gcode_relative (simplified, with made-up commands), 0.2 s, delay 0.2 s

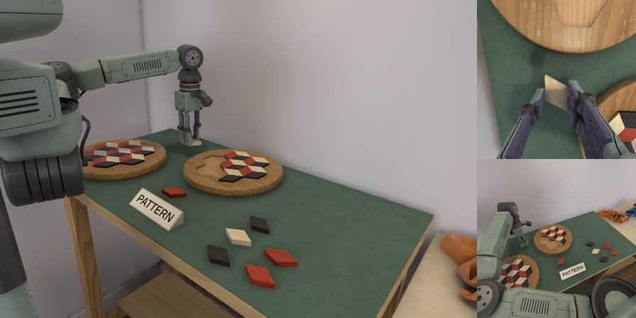R 733 178 920, 0 0 -100, -100 0 0, 33. Base. Camera 21 -563 1270, 73 56 -38, 62 -79 3

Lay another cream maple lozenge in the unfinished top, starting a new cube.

G91 G1 X-2.9 Y-33.0 Z2.1 A0.2 B-0.1 C-7.3 S25.3
